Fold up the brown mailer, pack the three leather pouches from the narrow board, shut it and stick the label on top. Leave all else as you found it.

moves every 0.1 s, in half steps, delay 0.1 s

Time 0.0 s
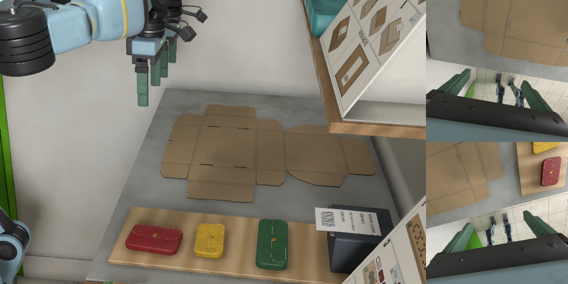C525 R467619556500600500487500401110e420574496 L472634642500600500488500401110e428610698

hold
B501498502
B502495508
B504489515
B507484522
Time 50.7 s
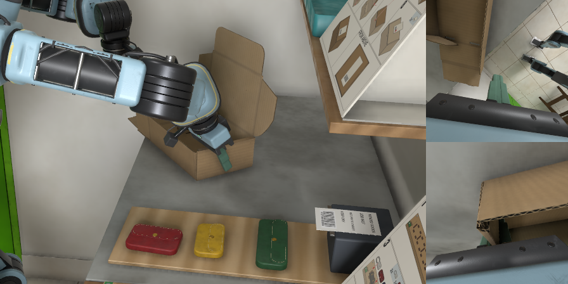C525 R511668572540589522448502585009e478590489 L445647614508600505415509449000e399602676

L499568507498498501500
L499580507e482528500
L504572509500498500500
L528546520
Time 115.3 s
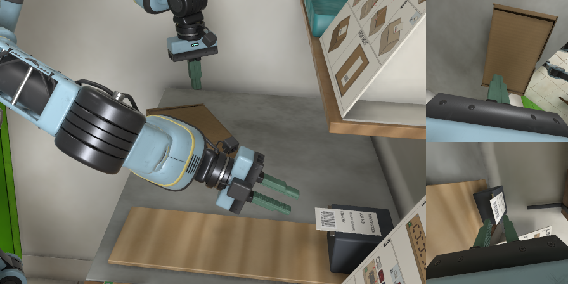C525 R538645494593534488534406496026e460587441 L491633609513599504407513466000e425571655

R516516496500500496500
R534530492500498491500
R542532490498498487500
R544524489498500487500e515516526
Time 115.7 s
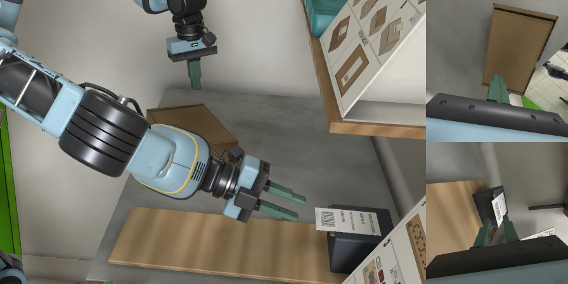C525 R542648494594531488530405496026e461589443 L491633609513599504407514466000e424571655

R547514492498500487500e519510529
R548504494499498489500e514510524
R530500497499500494500
hold
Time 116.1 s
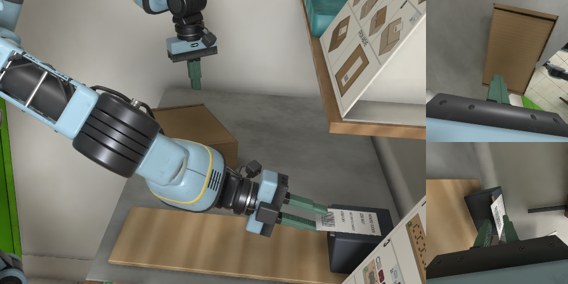C525 R553652491597521488521402498026e465592448 L491633609513599505407514466000e424571655

R500500500500500500500
R500500500500500500493
hold
hold
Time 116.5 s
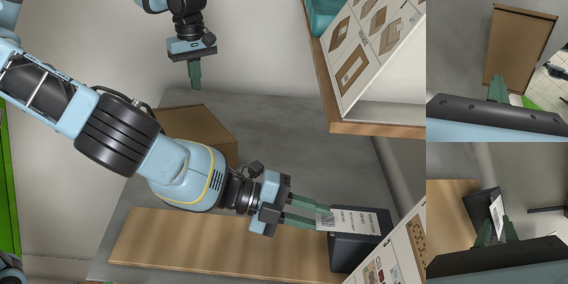C525 R554651491597521488520402498026e465593449 L491633609513599505407514466000e424571655

R500500500500500500493
hold
R500500500500500500496
hold
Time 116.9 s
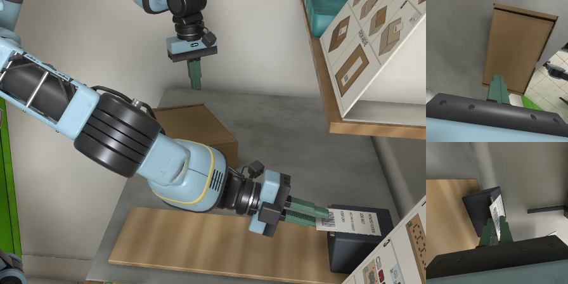C525 R554652491597521488520402498007e465593449 L491633609513599505407514466000e424571655

R500500500500500500497
hold
hold
hold
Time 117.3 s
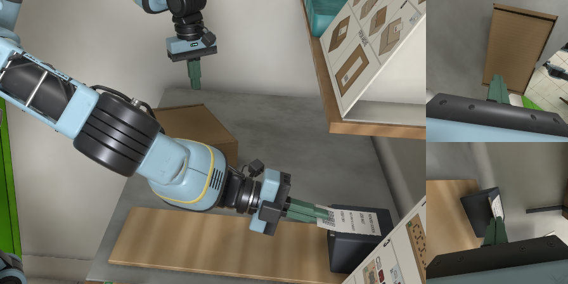C525 R554651491597519488519402498000e465592449 L491633609513599504407514466000e424571655

hold
hold
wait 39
R494482501
R486456503
